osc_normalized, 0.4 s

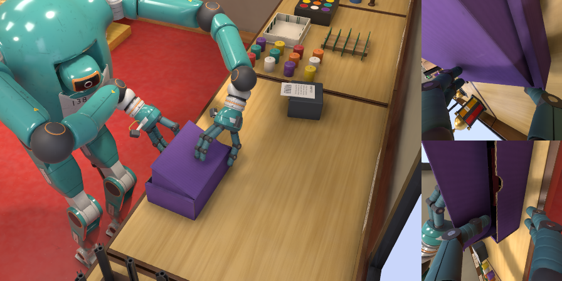R 456 41 85, 79 20 -59, -58 -9 -81, 63, tips 0 -12 144, 12 69 148, -12 68 148. L 585 50 86, 5 -66 -75, 39 71 -59, 100, tips 0 59 146, 12 -59 147, -12 -58 147. Base. Camera 1057 -641 933, -42 60 -68, 82 57 -1

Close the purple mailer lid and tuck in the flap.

[-0.066, -0.021, 0.041, -0.008, 0.078, -0.003, -0.04, 0.000, 0.000, 0.000, 0.000, 0.000, 0.000, 0.000, 0.000, 0.000, -0.040, 0.003, -0.027, 0.104, -0.120, -0.178, -0.57, 0.000, 0.000, 0.000, 0.000, 0.009, -0.004, 0.000, 0.000, 0.000, 0.000, 0.000, 0.000]
